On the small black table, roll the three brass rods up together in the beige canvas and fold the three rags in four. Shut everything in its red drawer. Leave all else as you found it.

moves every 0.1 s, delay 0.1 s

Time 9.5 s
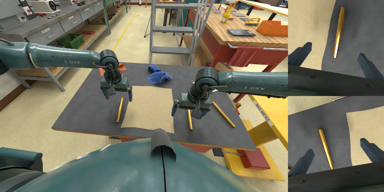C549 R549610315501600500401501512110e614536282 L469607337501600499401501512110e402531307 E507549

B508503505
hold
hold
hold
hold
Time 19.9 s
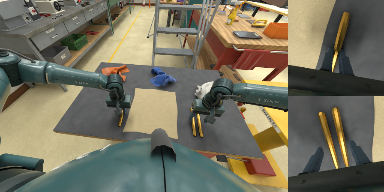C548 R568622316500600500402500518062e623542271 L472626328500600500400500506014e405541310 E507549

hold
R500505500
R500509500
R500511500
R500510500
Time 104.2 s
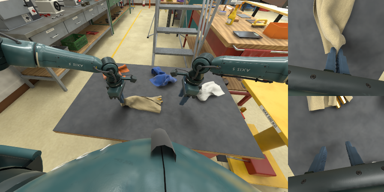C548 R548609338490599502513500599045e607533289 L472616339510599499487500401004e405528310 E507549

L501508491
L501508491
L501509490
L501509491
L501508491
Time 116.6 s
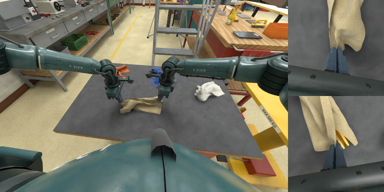C548 R522614344490599501513500599002e586538301 L468617343511599499487501401002e404530309 E507549

R499484493 L501482495
R500486489 L501484492
R500487487 L500484490
R500487487 L500484490
R500486487 L500484491
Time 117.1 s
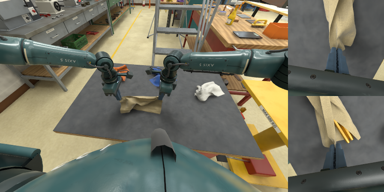C548 R522607340490599501513500599002e588534300 L468609340511599499487501401002e401526307 E507549

R500486487 L500484491499499500500
R500486487 L501484491
R499487487 L501485491
R500487488 L500485491e496490494
R500487488e504488496 L500485491
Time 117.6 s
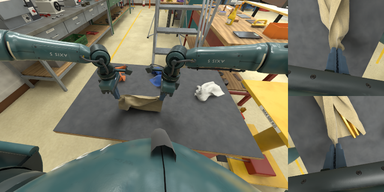C548 R522598332490599501513500599002e593528298 L468599334511599499488500401002e398521303 E507549

R500488486 L500486489
R499489485 L500488486
R499490484 L500489485
R500490484 L500489486
R500491484 L500488486
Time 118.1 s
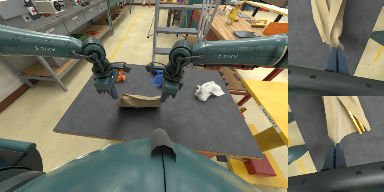C548 R521593325489599501513500599002e595524296 L468592328510599499488500401002e396518301 E507549

R499490484 L500489486
R499490484 L500489486
R500490485 L500489486
R500494490 L500493491
hold
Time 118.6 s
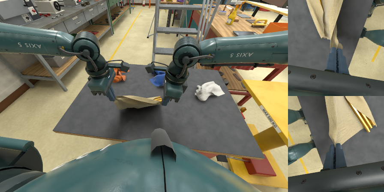C548 R521588317489599502513500599002e597521294 L468586320510599499488500401002e393516297 E507549

hold
hold
hold
hold
hold
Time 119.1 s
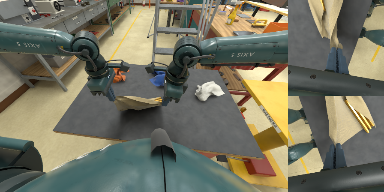C548 R521588316489599501513500599002e597520294 L468586320510599499488500401002e393515297 E507549

hold
R501495501 L500495500
R501491501 L501490501
R501489501 L501488501
R501489501 L501488501
R501489502 L501488501
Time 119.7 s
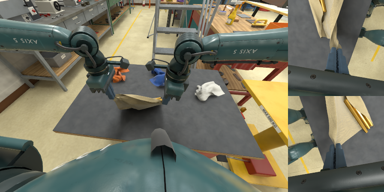C548 R521584317489599501513500599002e598519293 L468582320510599499488500401002e393514297 E507549

R501490501 L501488501
R501490501 L502488501
R501489501 L501489502e502493498
R501489501 L501489502
R501490501 L501488501
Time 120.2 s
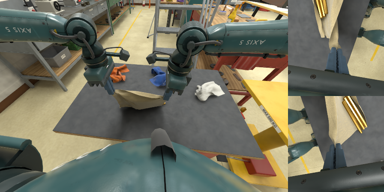C548 R522579317489599501513500599002e598517292 L469577321510599499488500401002e394511296 E507549

R501490502 L501487501
R501490501 L501488501
R501489501 L501489501
R501490501 L501489501
R501494501 L501493501
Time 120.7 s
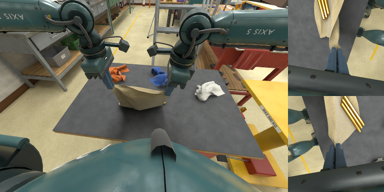C548 R522574318489599501513500599002e598515291 L469570322510599499488500401002e394509295 E507549

hold
L500500500
hold
hold
R500500499500499500500
hold
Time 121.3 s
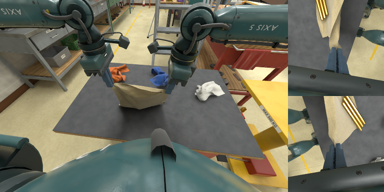C548 R523572319489599501513500599002e598514291 L470569322510599499488500401002e394508295 E507549

hold
hold
R500494499 L500495499
R500489498e500491497 L500490499
R500486498 L500488499
R501487497 L500488498
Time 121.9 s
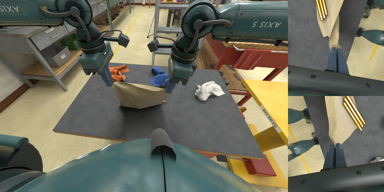C548 R523570318489599501512500599002e598513290 L470567322510599499488500401002e394508295 E507549

R501487497 L500488498
R500487497 L500488499
R500486497 L500488499
R500487498 L500489498
R500487498 L501489498
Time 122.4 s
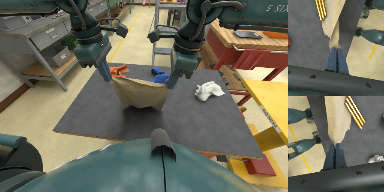C548 R523563316490599501512500599002e598509289 L470560321510599499488500401002e394506294 E507549

R500487497 L501488499
R501487497 L500488499
R501487498 L500488498e500493496
R500487498 L500489498
R500487497 L500489498
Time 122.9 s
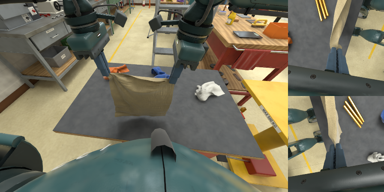C548 R523556315489599501512500599002e598507288 L470554321510599499488500401002e395504293 E507549

R500487497 L500489499
R500488498 L500489499
R500493499 L500493499
hold
hold
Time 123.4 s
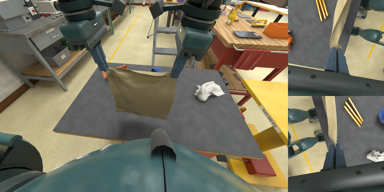C548 R523550314489599501512500599002e598504287 L470549320510600499488500401002e395502292 E507549

hold
hold
hold
hold
hold
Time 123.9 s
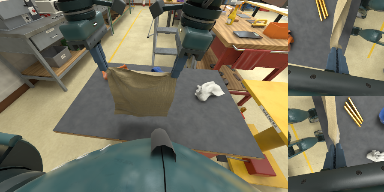C548 R523550314489599501512500599002e598504287 L470549320510600499488500401002e395502292 E507549

hold
hold
hold
B500499500
B500495500
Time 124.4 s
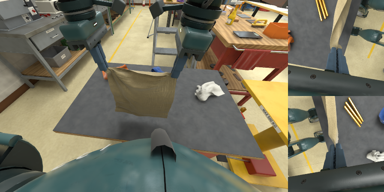C548 R523550314489599501512500599002e598504287 L470549320510600499488500401002e395502292 E507549

B500490500
B501485500
B501480500
B501476500
L501500500 B500472500
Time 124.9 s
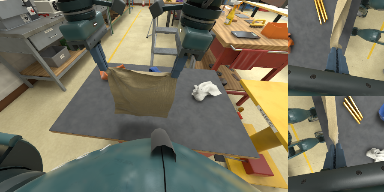C548 R523550314490599501512500599002e598504287 L470549320510599499488500401002e395502292 E507549

B501469500
B501466500
B501464500
B501463500
B501463500
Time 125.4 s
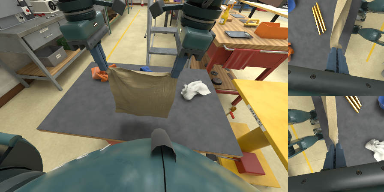C549 R523550314490599501512500599002e598504286 L470549320510599499488500401002e395502292 E507549

B501464500
B501465500
B501467499
B501470499
R500500500 B501474500
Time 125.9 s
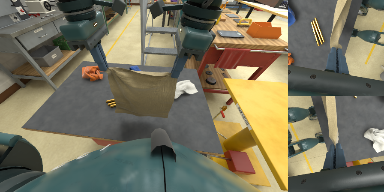C548 R523550314489599501512500599002e600504286 L470549320510600499488500401002e397502292 E507549

L500500500500500499500 B501478500
L499500500 B500482500
B500486500
B500491500
hold
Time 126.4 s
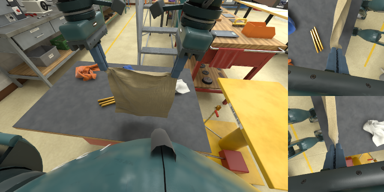C548 R523550314489599501512500599002e598504287 L470549320511599499488500401002e395502292 E507549

hold
hold
hold
hold
hold
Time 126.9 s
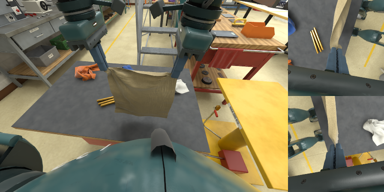C548 R523550314489599501512500599002e598504287 L470549320511599499488500401002e395502292 E507549

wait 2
E498501
E488509
E474520
E468525
hold
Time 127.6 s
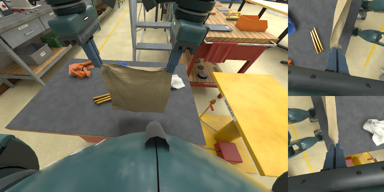C551 R518549316489599500506500600002e595503293 L464548318511599499494500400002e391501286 E504552

hold
hold
hold
hold
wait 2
R503500505 L503500506
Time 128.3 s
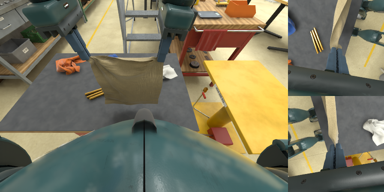C554 R513548318489599500500500600002e591503300 L459547317511599500500500400002e388500280 E500554

R507499510 L506500511
R509500512 L508500514
R509500512 L508499514
R508500516 L508500517
R508500521 L508501521
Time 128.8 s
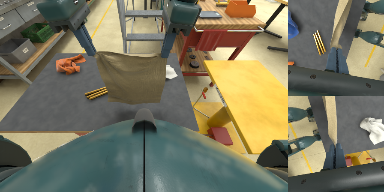C554 R516548323489599500500500600002e592504299 L463547323511599500500500400002e392499284 E500554

R509501523 L509501523
R509501523 L509500523
R509500523 L508500523
R508500523 L508501523e516498511
R508501523 L508501523
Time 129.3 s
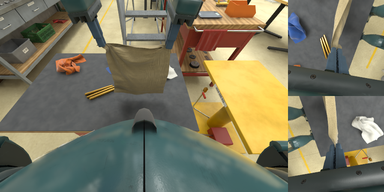C554 R521548337489599499500501600002e592507301 L468547337511599500500500400002e402499292 E500554

R509501523 L509501523
R509501523 L508501522
R509501523 L508501523
R509501522 L508501523
R509501523501500500500e494500503 L509501523
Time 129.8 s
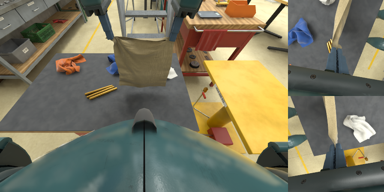C554 R526549348490599499500501600002e590509303 L472548348511599499500499400002e409500297 E500554

R509501523e493499503 L509501523501500500500
R508500522 L508501521
R505502518 L505501517
R501503514 L501502514
R499502511 L499502512
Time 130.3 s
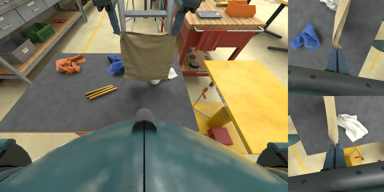C554 R530550360490599500500500600002e585510305 L476548360511599500500500400002e420502304 E500554

R499502511 L499503511
R500503511 L500503511
R500503511 L501503511
R500505506 L500505505
R500508500 L500507500
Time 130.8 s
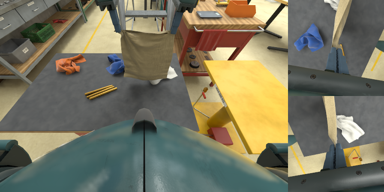C554 R529552365490599500500500600002e581511307 L476550365511599500500500400002e424504306 E500554

R500509497 L500508497
R500508495 L500509496
R500510491 L500511491
R500513486 L500513486
R500515482 L500515483e487498495
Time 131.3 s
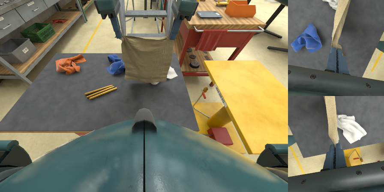C554 R529557361490599500500500600002e585513306 L476556361511599500500500400002e419506305 E500554

R501515482 L500515483
R501514483 L500514483
R500515483 L500515483
R500516482 L500516482
R500517482 L501518481
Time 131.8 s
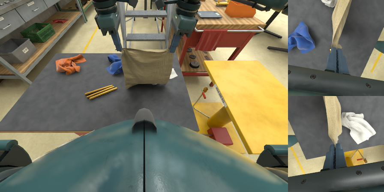C554 R530566351490599500500500600002e593516304 L476564351511599500500500400002e412506302 E500554

R500518482 L500519482
R500519482 L500519482
R500519481499500500500 L500519482
R500519481 L500519481
R501519481e509504495 L500519481
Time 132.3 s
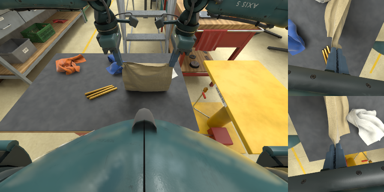C554 R530576341490599500500500600002e599520301 L476575341511599500500500400002e407509301 E500554

R500519481 L500519482
R500518482 L500519482
R500518482 L500519482
R500519481 L501520481e497502499
R501519481 L500519481
